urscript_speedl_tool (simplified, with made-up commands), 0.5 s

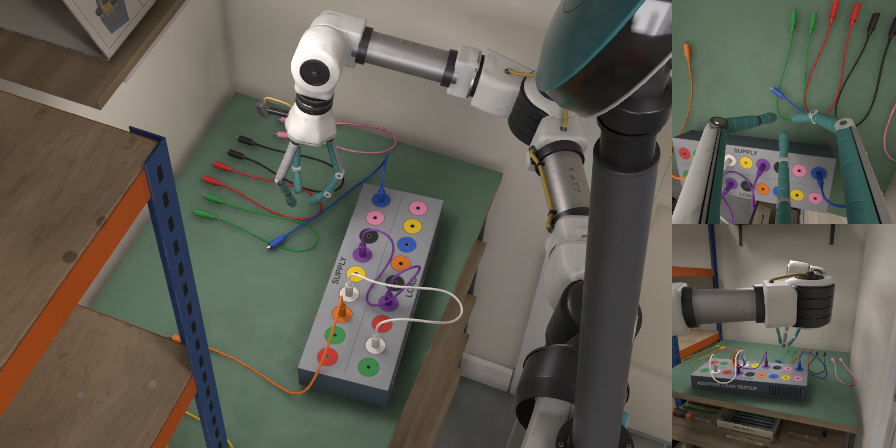R -69 1369 1119, -13 98 -12, 68 18 71, 26, tips 0 -20 199, 17 10 200, -17 9 199. Base. Camera 1486, -1 79 61, 100 1 0

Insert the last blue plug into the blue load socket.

speedl(in_tool([0.030, -0.031, 0.109, 0.05, 0.00, 0.11]), a=5)
rq_move(216)
set_thumb([0.000, 0.000, 0.000])
set_index([0.000, 0.000, 0.000])
set_middle([0.000, 0.000, 0.000])
set_base([0.000, 0.000, 0.000])
